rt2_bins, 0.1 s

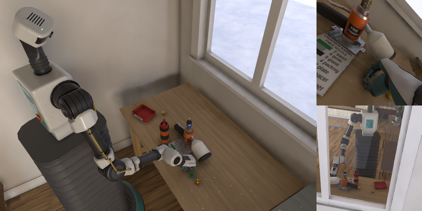R 406 -405 14, 0 0 -100, 97 -25 0, 12, tips 15 32 124, 24 59 125, 6 59 125, -10 43 56, -22 42 51. Base. Camera -225 -914 1213, 49 56 -66, 72 -69 -5

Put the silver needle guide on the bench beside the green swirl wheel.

0 128 128 128 128 128 130 231 129 125 129 128 129 129 128 130 129 128 128 128 128 128 128 128 128 128
